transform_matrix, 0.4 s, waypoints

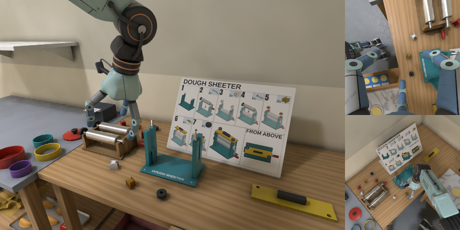R 384 -160 229, 7 34 -94, 63 -75 -22, 101, tips 0 -60 147, 50 29 147, -50 29 147. Base. Camera -35 -432 448, 89 25 -39, 26 -96 -2
matrix: 0.774 0.629 0.072 0.384 0.574 -0.746 0.339 -0.160 0.267 -0.221 -0.938 0.229; gripper: 0.101; thumb: 0.000 -0.060 0.147; index: 0.050 0.029 0.147; middle: -0.050 0.029 0.147
base: 0.000 0.000 0.000

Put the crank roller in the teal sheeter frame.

matrix: 0.584 0.812 -0.012 0.459 0.789 -0.564 0.245 -0.109 0.192 -0.153 -0.969 0.196; gripper: 0.095; thumb: 0.000 -0.054 0.146; index: 0.047 0.027 0.146; middle: -0.047 0.027 0.146
